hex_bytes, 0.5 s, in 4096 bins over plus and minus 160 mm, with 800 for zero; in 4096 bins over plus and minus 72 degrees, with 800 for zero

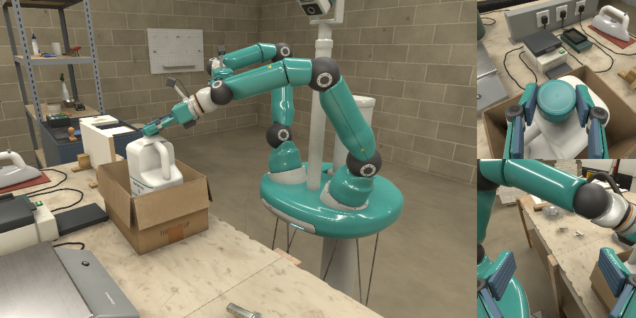R -25 135 1123, 29 20 -93, -96 3 -29, 96. L -259 234 941, -90 43 -8, -9 0 100, 46. Camera 559, 0 33 94, 100 0 0

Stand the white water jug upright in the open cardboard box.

8008008008008008000005ED80E8EE7FA80A7FC9F1
